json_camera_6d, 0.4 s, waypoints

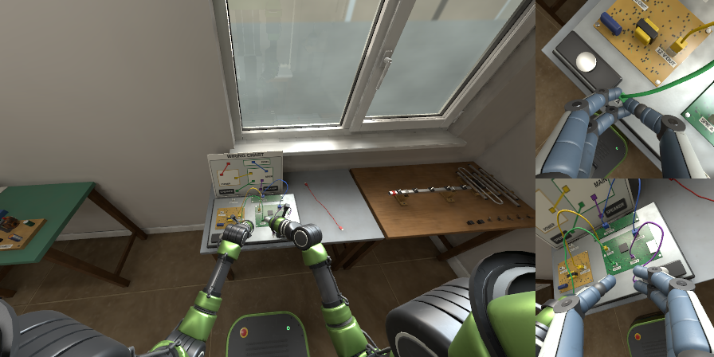R 37 186 794, -10 8 99, 96 26 8, 23, tips 0 -21 145, 12 20 146, -12 20 147. L -142 277 888, -32 44 84, 71 -47 52, 0, tips 0 6 142, 12 -12 147, -12 4 142. Base. Camera 1668, 0 -67 -74
{"right": {"position": [0.037, 0.186, 0.794], "rotation": [0.247, -0.964, 0.099, 0.964, 0.255, 0.079], "gripper": 0.023, "thumb": [0.000, -0.021, 0.145], "index": [0.012, 0.020, 0.146], "middle": [-0.012, 0.020, 0.147]}, "left": {"position": [-0.142, 0.277, 0.888], "rotation": [-0.620, -0.767, 0.164, 0.715, -0.467, 0.521], "gripper": 0.000, "thumb": [0.000, 0.006, 0.142], "index": [0.012, -0.012, 0.147], "middle": [-0.012, 0.004, 0.142]}, "base": [0.000, 0.000, 0.000]}

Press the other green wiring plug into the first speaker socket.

{"right": {"position": [0.037, 0.186, 0.793], "rotation": [0.247, -0.964, 0.098, 0.964, 0.255, 0.079], "gripper": 0.024, "thumb": [0.000, -0.021, 0.145], "index": [0.012, 0.020, 0.146], "middle": [-0.012, 0.020, 0.147]}, "left": {"position": [-0.144, 0.282, 0.886], "rotation": [-0.620, -0.767, 0.164, 0.715, -0.467, 0.521], "gripper": 0.000, "thumb": [0.000, -0.017, 0.128], "index": [0.012, 0.016, 0.133], "middle": [-0.012, 0.015, 0.135]}, "base": [0.000, 0.000, 0.000]}
